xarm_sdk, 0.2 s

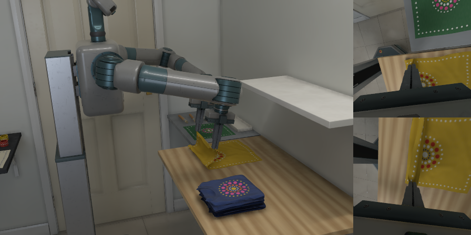R 529 -101 102, -19 0 -98, 98 0 -19, 2. L 530 156 104, -19 0 -98, 98 0 -19, 2. Base. Camera -31 -1631 764, 23 92 -30, 97 -26 -5
right.set_servo_cartesian([529.2, -101.4, 102.3, -168.9, 0.0, 90.1])
right.set_gripper_position(12)
left.set_servo_cartesian([529.5, 156.4, 103.8, -169.1, 0.1, 90.2])
left.set_gripper_position(12)
base.move(0.0, 0.0, 0.0)

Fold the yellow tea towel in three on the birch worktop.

right.set_servo_cartesian([535.3, -101.8, 96.8, -170.0, 0.1, 90.2])
right.set_gripper_position(0)
left.set_servo_cartesian([535.9, 156.1, 97.7, -169.8, -0.4, 90.1])
left.set_gripper_position(0)
base.move(0.1, -0.1, 0.0)
